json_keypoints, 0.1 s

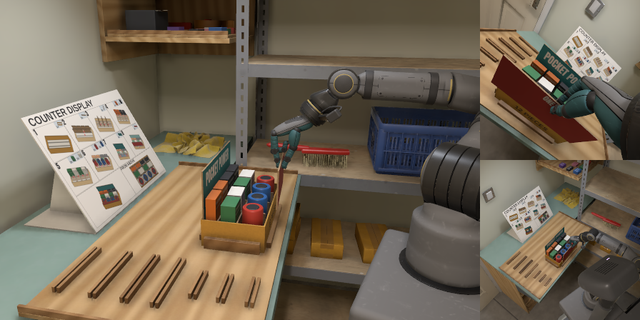R 413 -107 166, 3 14 -99, 96 29 7, 0, tips 13 34 105, 14 46 106, 5 37 55. Base. Camera 77 688 461, 46 -83 -32, -87 -49 1
{"arm": {"points": [409.5, -123.6, 284.7, 403.6, -109.9, 165.3, 422.7, -104.1, 166.7], "thumb": [12.9, 34.2, 105.1], "index": [13.6, 45.6, 105.9], "middle": [5.2, 37.3, 55.4]}, "base": [0.0, 0.0, 0.000]}

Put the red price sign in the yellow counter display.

{"arm": {"points": [410.8, -123.0, 284.3, 405.0, -109.4, 164.8, 424.1, -103.7, 166.2], "thumb": [14.2, 40.5, 103.4], "index": [14.8, 39.5, 103.3], "middle": [5.2, 37.3, 55.2]}}
